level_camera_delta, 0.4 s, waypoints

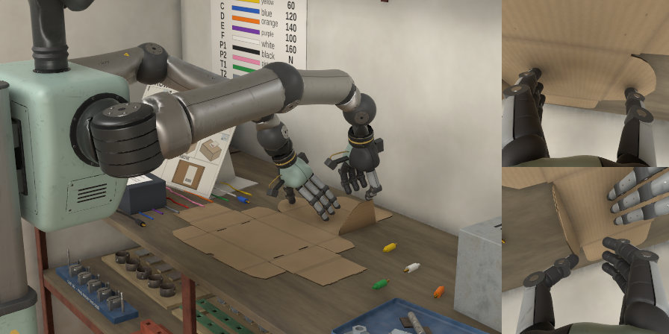R 270 650 1882, 12 95 29, -46 -21 86, 36, tips 0 -19 140, 23 34 146, 0 34 146, -23 34 146. L 146 717 1985, 42 87 26, -63 7 78, 126, tips 0 74 146, 23 -73 147, 0 -74 147, -23 -74 147. Base. Camera 1591, 0 30 96, 100 1 0

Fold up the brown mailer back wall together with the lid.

R499512502501500502518t500480506i500500501m500500501r500500501 L501510498499500501489t500496501i500502501 B500500500
